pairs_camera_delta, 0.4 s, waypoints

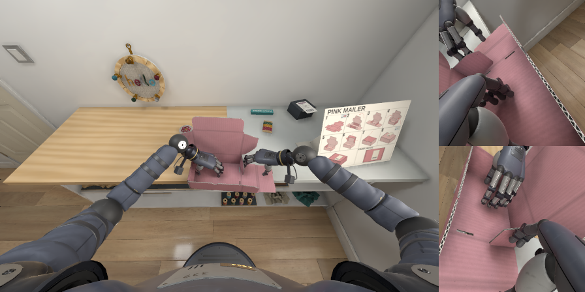R 165 106 677, -17 56 81, -88 -46 13, 79, tips 15 0 124, 23 93 126, 7 94 125, -10 40 66, -21 39 59. L -50 132 693, 1 64 77, -100 -5 5, 82, tips 15 1 124, 21 -94 126, 4 -99 125, -12 -97 121, -28 -97 106. Base. Head 0 50. Camera 631, 0 -64 -76

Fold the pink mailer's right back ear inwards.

R: position x=-49 y=+11 z=-7 rotation rx=+0.6 ry=+7.5 rz=+11.1 grip=+1 thumb thumb_x=+0 thumb_y=+0 thumb_z=+0 index index_x=+1 index_y=+2 index_z=+0 ring ring_x=+0 ring_y=+0 ring_z=+0 little little_x=+0 little_y=+0 little_z=+0 | L: position x=-3 y=+7 z=+8 rotation rx=-0.4 ry=-0.6 rz=+0.4 grip=-3 thumb thumb_x=+0 thumb_y=-2 thumb_z=+0 index index_x=+0 index_y=-1 index_z=+0 middle middle_x=+0 middle_y=+3 middle_z=+1 ring ring_x=+0 ring_y=+0 ring_z=+0 little little_x=+0 little_y=-1 little_z=+0 | base forward=+0 left=+0 turn_left=+0.0 | head pan=+0.1 tilt=+0.0
